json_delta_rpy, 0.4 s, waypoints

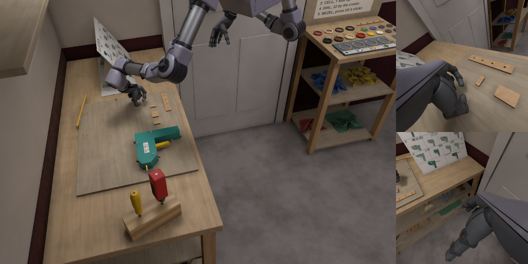R 221 -65 1049, -37 44 -82, 92 6 -39, 96, tips 15 -12 123, 26 105 124, 5 106 125, -16 106 122, -40 102 103. L 312 430 900, -20 -4 -98, -47 88 5, 8, tips 15 -30 108, 22 -63 110, 5 -43 74, -11 -40 66, -27 -38 59. Base. Camera -752 1135 1846, 51 -53 -68, -74 -67 -4

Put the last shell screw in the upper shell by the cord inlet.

{"right": {"position": {"x": 1.6, "y": 0.8, "z": 0.5}, "rotation": {"roll": 0.0, "pitch": 0.0, "yaw": 0.1}}, "left": {"position": {"x": 1.3, "y": 0.8, "z": 0.9}, "grip": 0.07, "thumb": {"thumb_x": 0.1, "thumb_y": 0.1, "thumb_z": 0.0}, "index": {"index_x": -0.8, "index_y": 1.0, "index_z": -0.1}, "middle": {"middle_x": 0.0, "middle_y": 0.0, "middle_z": -0.4}, "ring": {"ring_x": -0.2, "ring_y": 0.0, "ring_z": 0.1}, "little": {"little_x": -0.3, "little_y": 0.2, "little_z": -0.7}}, "base": {"forward": 57.4, "left": 83.0, "turn_left": -8.0}}
